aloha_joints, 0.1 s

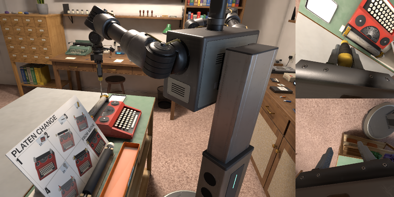R joints 114 48 -120 112 -73 11 82, 481 -355 1045, 0 0 -100, -94 35 0, 70. L joints 107 10 -124 55 -74 32 19, 663 216 1075, -1 0 -100, -91 42 1, 29. Torso joints 805. Base. Camera -442 701 1472, 71 -55 -44, -61 -80 2
[1.876, 0.172, -2.168, 0.961, -1.299, 0.555, 0.336, 0.26, 1.997, 0.838, -2.099, 1.956, -1.276, 0.187, 1.426, 0.63, 0.805, 0.000, 0.000, 0.000]

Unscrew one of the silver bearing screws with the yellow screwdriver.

[1.868, 0.174, -2.152, 0.952, -1.310, 0.546, 0.846, 0.00, 1.998, 0.838, -2.099, 1.954, -1.277, 0.189, 1.424, 0.63, 0.804, 0.000, 0.000, 0.000]
